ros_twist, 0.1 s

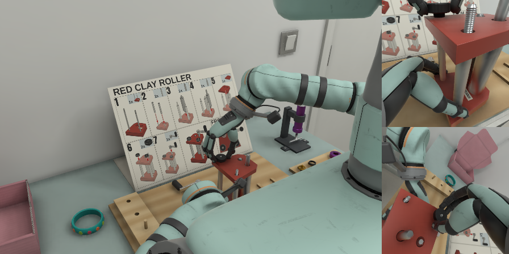R 463 -173 159, -1 -1 -100, 27 96 -1, 23, tips 13 20 104, 18 57 105, 4 55 105. L 435 -176 36, -2 -68 -74, -100 0 2, 76, tips 15 5 104, 19 -82 107, 5 -85 107. Base. Camera -91 240 614, 76 -45 -48, -51 -86 0

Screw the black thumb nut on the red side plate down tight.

right_twist: {linear: {x: 0.001, y: 0.005, z: -0.001}, angular: {x: -0.03, y: -0.02, z: -1.77}}
right_gripper: {position: 0.015}
right_thumb: {thumb_x: 0.004, thumb_y: 0.079, thumb_z: -0.015}
right_index: {index_x: -0.005, index_y: -0.051, index_z: -0.010}
right_middle: {middle_x: 0.000, middle_y: 0.000, middle_z: 0.000}
left_twist: {linear: {x: 0.000, y: 0.000, z: 0.000}, angular: {x: 0.00, y: 0.00, z: 0.00}}
left_gripper: {position: 0.061}
left_thumb: {thumb_x: 0.000, thumb_y: 0.000, thumb_z: 0.000}
left_index: {index_x: 0.000, index_y: 0.000, index_z: 0.000}
left_middle: {middle_x: 0.000, middle_y: 0.000, middle_z: 0.000}
cmd_vel: {linear: {x: 0.000, y: 0.000}, angular: {z: 0.00}}
